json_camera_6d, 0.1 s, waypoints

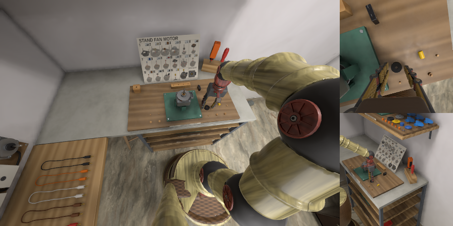R 249 -51 737, 0 48 88, 99 12 -6, 49. Camera 677, 0 -47 -88
{"arm": {"position": [0.249, -0.051, 0.737], "rotation": [0.135, -0.871, 0.473, 0.991, 0.121, -0.061], "gripper": 0.049}}

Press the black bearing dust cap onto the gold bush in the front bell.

{"arm": {"position": [0.250, -0.046, 0.748], "rotation": [0.138, -0.870, 0.473, 0.990, 0.120, -0.068], "gripper": 0.049}}
